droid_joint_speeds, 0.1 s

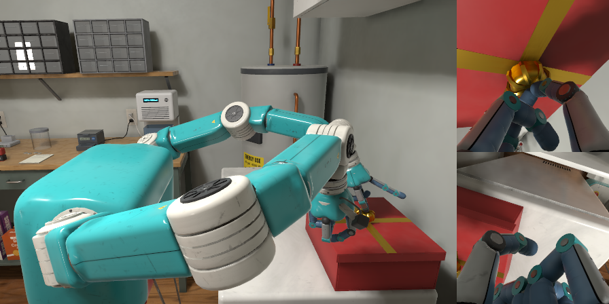R joints 109 57 -82 91 110 -82 -94, 515 -164 177, 14 14 -98, -87 49 -5, 0, tips 0 -3 114, 10 0 60, 0 3 65, -10 0 60. L joints 119 18 -116 40 -48 61 108, 670 32 145, 38 -14 -91, 33 94 -1, 0, tips 0 6 121, -17 0 79, 0 -2 121, -93 0 112. Torso joints 347. Base. Camera 317 -703 529, -1 96 -29, 100 1 -2

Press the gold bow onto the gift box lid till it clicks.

[0.00, 0.00, 0.00, -0.01, 0.00, 0.00, 0.00, 1.00, 0.000, 0.000, 0.000, -0.020, 0.000, -0.010, 0.000, 0.000, 0.000, -0.010, 0.000, -0.010, -0.04, -0.02, 0.01, -0.08, 0.00, 0.02, -0.05, 1.00, 0.000, 0.000, 0.000, 0.000, 0.000, 0.000, 0.000, -0.018, 0.008, 0.000, 0.000, 0.000, 0.000, 0.000, 0.000, 0.00]
